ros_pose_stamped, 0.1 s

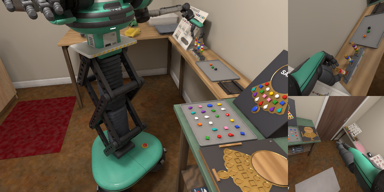R 342 -377 1263, 0 0 -100, 100 0 0, 30, tips 55 104 74, 27 143 97, 5 153 102, -18 145 97, -40 123 85. L 60 725 918, 0 0 -100, -91 -40 0, 25, tips 15 -27 124, 21 -67 126, 4 -66 125, -12 -67 122, -28 -69 109. Base. Camera 799 -507 1334, -62 57 -55, 70 72 -4
right_pose: {position: {x: 0.3418, y: -0.3774, z: 1.2630}, orientation: {x: -0.707, y: -0.707, z: 0.000, w: 0.002}}
right_gripper: {position: 0.0295}
right_thumb: {thumb_x: 0.0552, thumb_y: 0.1037, thumb_z: 0.0744}
right_index: {index_x: 0.0266, index_y: 0.1431, index_z: 0.0972}
right_middle: {middle_x: 0.0045, middle_y: 0.1533, middle_z: 0.1022}
right_ring: {ring_x: -0.0176, ring_y: 0.1447, ring_z: 0.0973}
right_little: {little_x: -0.0398, little_y: 0.1226, little_z: 0.0854}
left_pose: {position: {x: 0.0597, y: 0.7252, z: 0.9183}, orientation: {x: 0.838, y: -0.546, z: -0.001, w: 0.001}}
left_gripper: {position: 0.0249}
left_thumb: {thumb_x: 0.0148, thumb_y: -0.0266, thumb_z: 0.1240}
left_index: {index_x: 0.0209, index_y: -0.0668, index_z: 0.1257}
left_middle: {middle_x: 0.0038, middle_y: -0.0663, middle_z: 0.1250}
left_ring: {ring_x: -0.0124, ring_y: -0.0672, ring_z: 0.1218}
left_little: {little_x: -0.0277, little_y: -0.0692, little_z: 0.1091}
base: {forward: 0.0000, left: 0.0000, turn_left: 0.000}

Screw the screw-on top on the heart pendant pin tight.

right_pose: {position: {x: 0.3418, y: -0.3774, z: 1.2631}, orientation: {x: -0.707, y: -0.707, z: -0.001, w: 0.002}}
right_gripper: {position: 0.0294}
right_thumb: {thumb_x: 0.0552, thumb_y: 0.1036, thumb_z: 0.0744}
right_index: {index_x: 0.0267, index_y: 0.1432, index_z: 0.0971}
right_middle: {middle_x: 0.0045, middle_y: 0.1534, middle_z: 0.1013}
right_ring: {ring_x: -0.0178, ring_y: 0.1444, ring_z: 0.0978}
right_little: {little_x: -0.0399, little_y: 0.1226, little_z: 0.0853}
left_pose: {position: {x: 0.0596, y: 0.7252, z: 0.9180}, orientation: {x: 0.880, y: -0.475, z: 0.000, w: 0.001}}
left_gripper: {position: 0.0221}
left_thumb: {thumb_x: 0.0148, thumb_y: -0.0286, thumb_z: 0.1240}
left_index: {index_x: 0.0209, index_y: -0.0628, index_z: 0.1247}
left_middle: {middle_x: 0.0038, middle_y: -0.0643, middle_z: 0.1250}
left_ring: {ring_x: -0.0125, ring_y: -0.0642, ring_z: 0.1218}
left_little: {little_x: -0.0277, little_y: -0.0662, little_z: 0.1091}
